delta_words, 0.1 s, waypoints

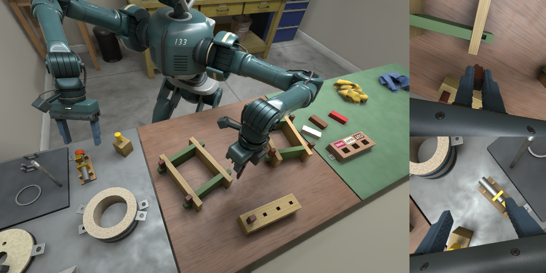R -324 481 350, 1 91 -41, -100 1 1, 76. L 144 491 288, 0 100 -1, 76 0 65, 12. Base. Camera 634, 6 78 63, 100 -8 0

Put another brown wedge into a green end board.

R right 0 tipnear 1 L left 35 away 49 cw 29 close 12 B500500500
